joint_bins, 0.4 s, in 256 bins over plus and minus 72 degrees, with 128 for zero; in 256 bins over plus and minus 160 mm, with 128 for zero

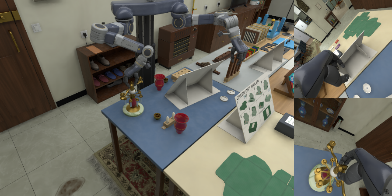R joints 39 99 -108 102 79 -105 155, 422 -273 219, 0 0 -100, -6 -100 0, 20, tips 14 28 124, 24 64 125, 6 63 125, -10 43 56, -22 42 51. L joints 62 95 -78 83 72 -71 31, 580 359 351, 0 5 -100, -99 -15 -1, 12, tips 15 -28 124, 15 -66 125, 6 -43 74, -10 -40 66, -21 -39 60. Torso joints 645. Base. Camera 1410 -500 917, -74 25 -63, 32 95 0

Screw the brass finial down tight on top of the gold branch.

141 132 126 150 103 147 93 94 128 120 128 128 135 128 128 137 128 128 127 130 128 127 129 128 128 128 128 128 128 128 33 128 128 128 128 128 128 128 128 128 128 128 128 128 128 128 128 128 128 128
